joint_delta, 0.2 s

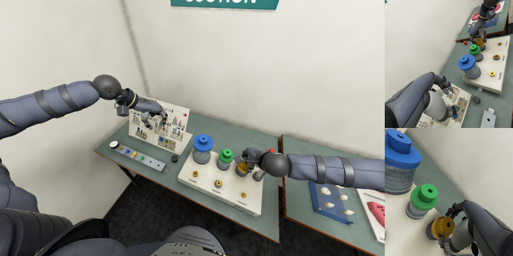R joints 87 52 -118 126 29 -64 93, 461 -180 916, -1 -1 -100, 100 6 -1, 52, tips 15 13 124, 24 80 126, 7 80 126, -10 40 65, -22 40 57. L joints 93 72 -91 117 96 -55 -7, 480 240 1080, 0 0 -100, -64 77 0, 34, tips 15 -22 125, 24 -71 125, 7 -71 126, -10 -41 65, -21 -39 60. Torso joints 760. Base. Camera 128 15 1472, 67 13 -73, 19 -98 0

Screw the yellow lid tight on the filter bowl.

R555550442470544726254500t499499500i500499500m500500500r500500501l501500502 L500500500499500500499499t500500500i500500500m500500500r500500499l500500500 B500500500
